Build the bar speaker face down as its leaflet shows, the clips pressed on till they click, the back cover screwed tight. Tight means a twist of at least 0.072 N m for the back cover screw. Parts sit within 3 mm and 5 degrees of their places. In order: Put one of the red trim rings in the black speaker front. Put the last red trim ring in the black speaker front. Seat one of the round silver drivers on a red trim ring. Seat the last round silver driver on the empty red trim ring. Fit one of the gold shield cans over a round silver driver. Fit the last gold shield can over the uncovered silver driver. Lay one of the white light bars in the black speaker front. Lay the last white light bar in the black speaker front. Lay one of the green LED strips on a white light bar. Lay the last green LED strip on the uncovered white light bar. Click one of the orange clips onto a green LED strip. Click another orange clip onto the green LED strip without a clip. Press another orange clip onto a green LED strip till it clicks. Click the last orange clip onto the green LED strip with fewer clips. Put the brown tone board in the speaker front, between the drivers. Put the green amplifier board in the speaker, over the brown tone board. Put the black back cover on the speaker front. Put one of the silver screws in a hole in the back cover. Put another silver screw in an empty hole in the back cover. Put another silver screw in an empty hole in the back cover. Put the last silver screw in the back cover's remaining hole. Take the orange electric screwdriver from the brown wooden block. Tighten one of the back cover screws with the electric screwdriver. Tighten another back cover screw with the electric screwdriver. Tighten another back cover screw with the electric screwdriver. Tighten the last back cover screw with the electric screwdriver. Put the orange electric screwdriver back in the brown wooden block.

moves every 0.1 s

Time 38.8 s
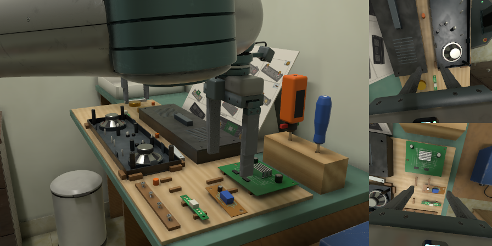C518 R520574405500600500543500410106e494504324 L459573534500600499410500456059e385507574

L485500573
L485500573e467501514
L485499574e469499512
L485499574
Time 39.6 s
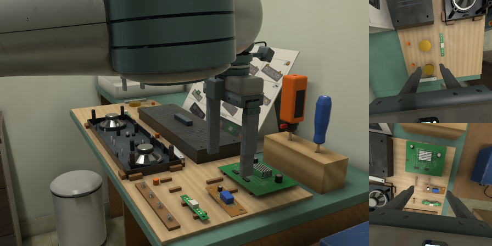C518 R520574405500600500543500410106e494503324 L451575579500600499410500456059e366509581

L493522528
L496518513
L498510505
hold
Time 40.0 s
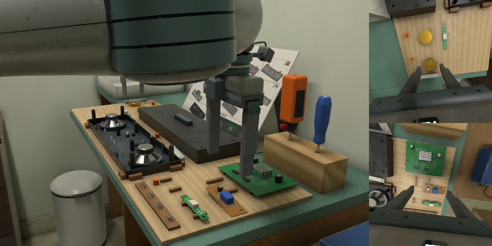C518 R520574405500600500543500410106e494503324 L450580584500600500410500456059e365512582

hold
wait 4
L500499499
hold
hold
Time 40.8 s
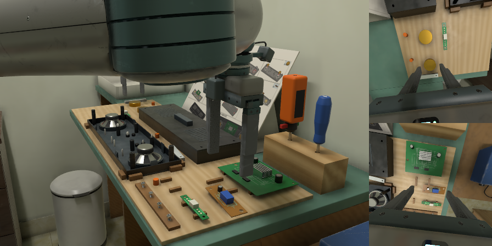C518 R520574405500600500543500410106e494503324 L451580584500600500410500456059e365513582

hold
L500511500
L501523500e506508499
Re502499503 L500530500
L500528500e506512499
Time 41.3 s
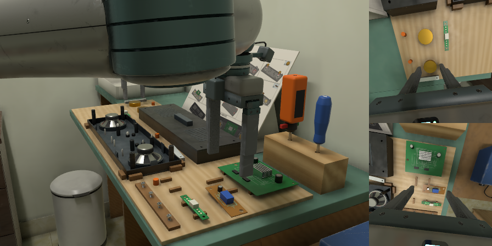C518 R520574405500600500543500410106e494504324 L451586584500600500410500456059e366514582

Re502498503 L499518500500500500500
L499511500e503509499
Re502496503 Le503506500
L499502500
